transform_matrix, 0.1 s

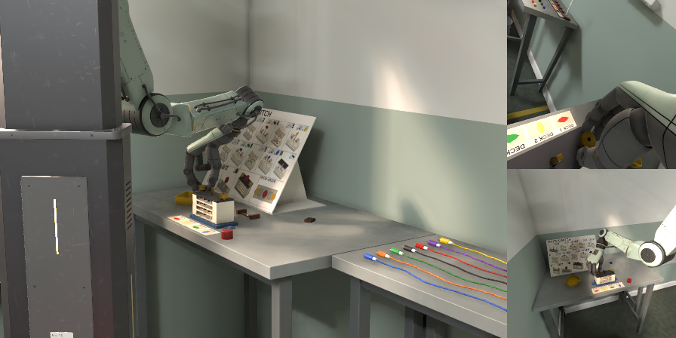R 496 -193 93, 1 1 -100, 33 95 1, 22, tips 20 34 149, 31 76 151, 8 74 150, -13 49 79. Base. Camera -1643 -488 545, 98 7 -19, 7 -100 0
matrix: -0.945 0.326 0.009 0.496 0.326 0.945 0.005 -0.193 -0.007 0.008 -1.000 0.093; gripper: 0.022; thumb: 0.020 0.034 0.149; index: 0.031 0.076 0.151; middle: 0.008 0.074 0.150; ring: -0.013 0.049 0.079
base: 0.000 0.000 0.000

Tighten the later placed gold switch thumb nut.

matrix: -0.883 0.470 0.001 0.494 0.470 0.883 0.004 -0.194 0.001 0.004 -1.000 0.093; gripper: 0.005; thumb: 0.020 0.039 0.147; index: 0.030 0.071 0.150; middle: 0.008 0.071 0.149; ring: -0.013 0.049 0.076
